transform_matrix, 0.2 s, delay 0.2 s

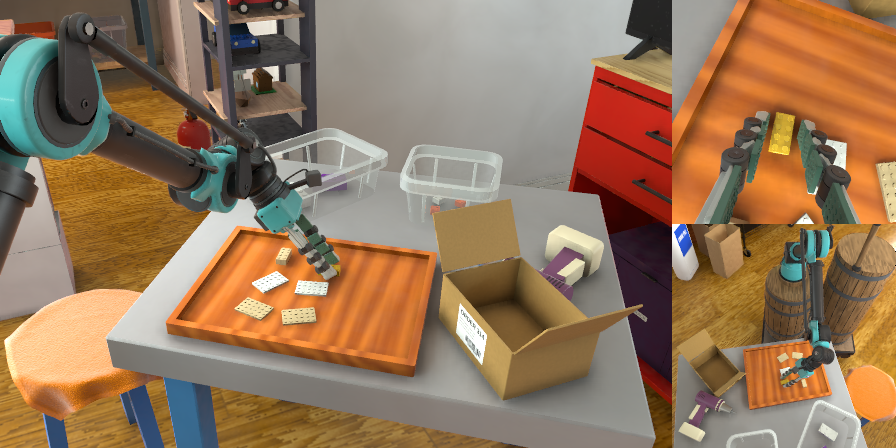R 248 742 38, 57 19 -80, 33 -94 0, 32. Camera 676 -99 686, -38 77 -52, 90 44 0
matrix: 0.755 0.328 0.568 0.248 0.264 -0.945 0.194 0.742 0.601 0.003 -0.799 0.038; gripper: 0.032

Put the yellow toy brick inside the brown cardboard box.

matrix: 0.755 0.328 0.568 0.248 0.264 -0.945 0.195 0.742 0.600 0.002 -0.800 0.038; gripper: 0.007
